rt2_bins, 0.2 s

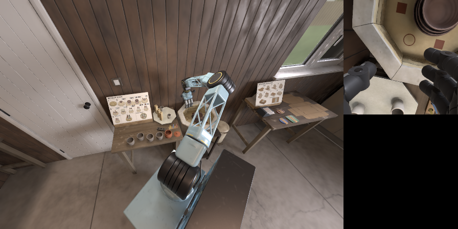R 458 -733 200, 0 -14 -99, -85 52 -7, 74, tips 0 -52 176, 30 44 178, 0 45 178, -30 45 178. Base. Head -52 46. Camera -11 139 1031, 43 -55 -72, -79 -61 0

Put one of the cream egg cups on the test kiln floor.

0 162 142 125 121 129 152 137 128 127 128 128 128 128 128 128 128 128 128 128 128 128 128 128 128
